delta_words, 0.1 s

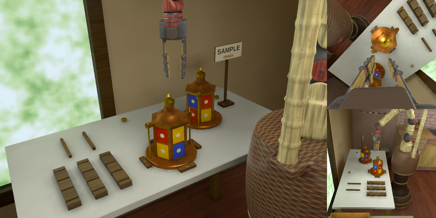R 25 349 1028, 1 100 1, -99 1 17, 41. Base. Camera 1444, -2 43 90, 100 5 0

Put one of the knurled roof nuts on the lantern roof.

R right 23 up 17 away 47 tipaway 1 cw 10 tipright 1 close 1 B500500500
